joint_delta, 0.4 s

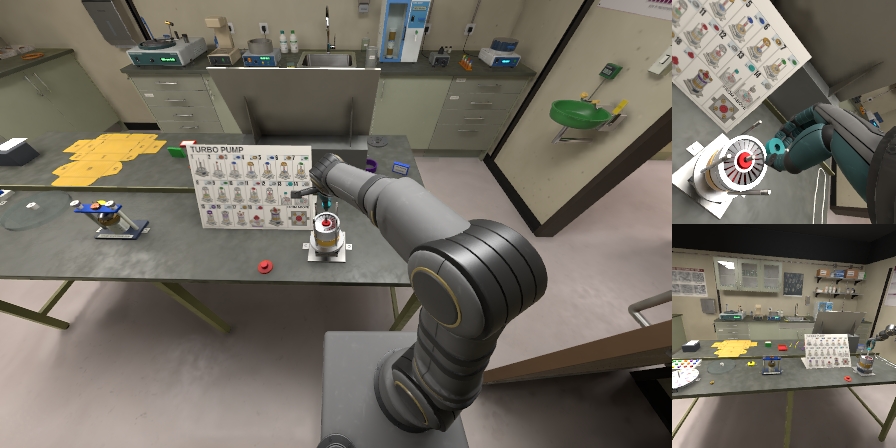R joints -36 7 -9 106 -26 36 44, 489 188 224, 1 0 -100, 100 2 1, 21, tips 13 20 105, 18 54 105, 3 53 105. Torso joints 571. Base. Head 0 50. Camera 16 159 689, 64 0 -77, 0 -100 0

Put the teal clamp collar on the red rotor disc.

R478521494533434474608496t500502500i499499500m500499500 B500500500
